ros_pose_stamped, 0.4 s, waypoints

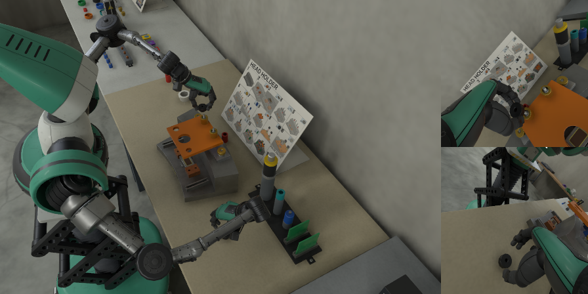R 461 -275 57, -1 0 -100, -64 77 1, 52, tips 15 13 124, 24 80 125, 6 80 125, -10 40 66, -22 39 60. L 494 131 261, 0 -1 -100, -99 12 0, 25, tips 16 -26 124, 24 -66 125, 6 -67 125, -10 -43 56, -22 -42 51. Base. Camera 277 -881 1168, 18 65 -74, 96 -28 -1
right_pose: {position: {x: 0.4613, y: -0.2752, z: 0.0567}, orientation: {x: 0.342, y: -0.940, z: -0.001, w: 0.004}}
right_gripper: {position: 0.0517}
right_thumb: {thumb_x: 0.0152, thumb_y: 0.0133, thumb_z: 0.1243}
right_index: {index_x: 0.0237, index_y: 0.0798, index_z: 0.1253}
right_middle: {middle_x: 0.0059, middle_y: 0.0802, middle_z: 0.1249}
right_ring: {ring_x: -0.0101, ring_y: 0.0400, ring_z: 0.0660}
right_little: {little_x: -0.0216, little_y: 0.0389, little_z: 0.0596}
left_pose: {position: {x: 0.4939, y: 0.1310, z: 0.2611}, orientation: {x: 0.664, y: -0.747, z: 0.002, w: 0.003}}
left_gripper: {position: 0.0251}
left_thumb: {thumb_x: 0.0162, thumb_y: -0.0261, thumb_z: 0.1242}
left_index: {index_x: 0.0241, index_y: -0.0656, index_z: 0.1254}
left_middle: {middle_x: 0.0063, middle_y: -0.0668, middle_z: 0.1253}
left_ring: {ring_x: -0.0100, ring_y: -0.0429, ring_z: 0.0559}
left_little: {little_x: -0.0220, little_y: -0.0420, little_z: 0.0509}
base: {forward: 0.0000, left: 0.0000, turn_left: 0.000}

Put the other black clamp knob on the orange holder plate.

right_pose: {position: {x: 0.4614, y: -0.2751, z: 0.0568}, orientation: {x: 0.342, y: -0.940, z: -0.001, w: 0.004}}
right_gripper: {position: 0.0519}
right_thumb: {thumb_x: 0.0153, thumb_y: 0.0131, thumb_z: 0.1243}
right_index: {index_x: 0.0236, index_y: 0.0800, index_z: 0.1253}
right_middle: {middle_x: 0.0059, middle_y: 0.0803, middle_z: 0.1249}
right_ring: {ring_x: -0.0101, ring_y: 0.0401, ring_z: 0.0653}
right_little: {little_x: -0.0210, little_y: 0.0389, little_z: 0.0589}
left_pose: {position: {x: 0.4966, y: 0.1343, z: 0.2525}, orientation: {x: 0.681, y: -0.733, z: 0.002, w: 0.003}}
left_gripper: {position: 0.0100}
left_thumb: {thumb_x: 0.0190, thumb_y: -0.0551, thumb_z: 0.1142}
left_index: {index_x: 0.0211, index_y: -0.0503, index_z: 0.1203}
left_middle: {middle_x: 0.0052, middle_y: -0.0518, middle_z: 0.1191}
left_ring: {ring_x: -0.0101, ring_y: -0.0431, ring_z: 0.0558}
left_little: {little_x: -0.0215, little_y: -0.0415, little_z: 0.0505}
base: {forward: 0.0000, left: -0.0002, turn_left: 0.000}
